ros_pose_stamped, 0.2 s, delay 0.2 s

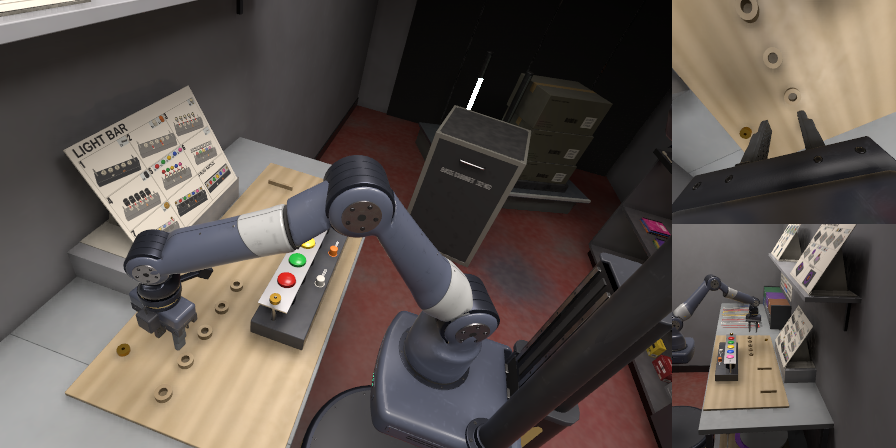R 590 203 104, -1 -1 -100, -98 18 1, 40. Base. Camera 266 551 795, 11 -77 -63, -94 -28 17
pose: {position: {x: 0.5896, y: 0.2027, z: 0.1039}, orientation: {x: 0.639, y: -0.769, z: 0.000, w: 0.004}}
gripper: {position: 0.0397}
base: {forward: 0.0000, left: 0.0000, turn_left: 0.000}

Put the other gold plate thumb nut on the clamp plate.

pose: {position: {x: 0.6556, y: 0.2142, z: 0.0738}, orientation: {x: 0.740, y: -0.673, z: -0.001, w: 0.004}}
